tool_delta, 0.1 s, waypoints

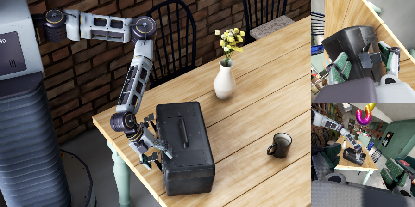R -594 1119 1050, 94 7 33, 34 -3 -94, 112. L -9 1466 1216, 57 82 -9, -82 56 -8, 89. Camera 1621, -1 69 72, 100 2 0

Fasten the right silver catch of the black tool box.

R500502499500500500500 L497494501489500498465
